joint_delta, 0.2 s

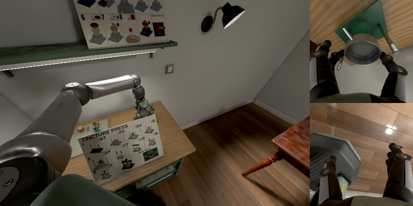R joints -22 19 -29 44 5 -15 148, 66 -350 461, 9 -12 -99, -43 -90 7, 126, tips 0 -75 145, 23 74 147, 0 74 147, -23 74 147. L joints 83 44 -92 77 -71 -13 38, 663 321 991, 25 3 -97, -11 99 0, 83, tips 0 54 145, 23 -78 145, 0 -46 147, -23 -78 145. Torso joints 848. Base. Head 20 41. Camera 133 30 1583, 71 26 -65, 35 -94 0

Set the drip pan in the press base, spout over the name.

R500500500499500500500500t500500500i500500500m500500500r500500500 L475493495486530491488485t500485500i500500500m500522497r500500500 B500500500
